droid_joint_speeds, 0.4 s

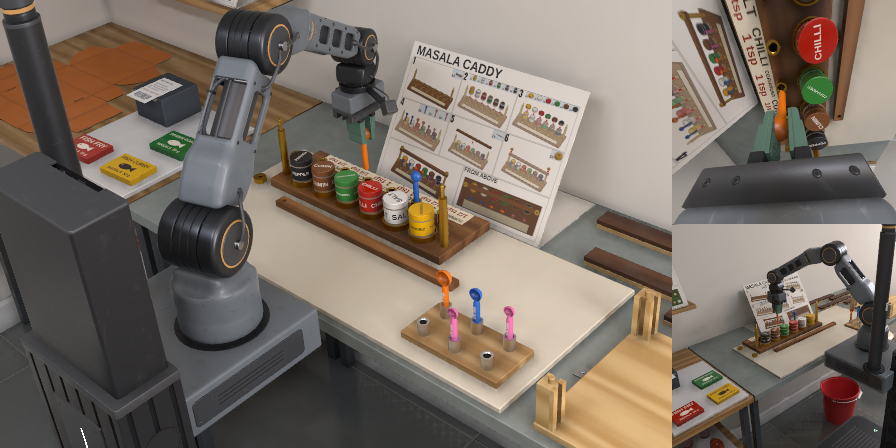R joints -16 34 86 0 60 106, 555 142 164, 0 0 -100, -100 0 0, 13. Torso joints 504. Base. Camera -656 -1101 1096, 56 62 -55, 70 -71 -9

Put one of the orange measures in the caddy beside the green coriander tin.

[-0.01, 0.05, 0.00, 0.00, -0.05, 0.02, 1.00, 0.000, 0.000, 0.000, 0.000]
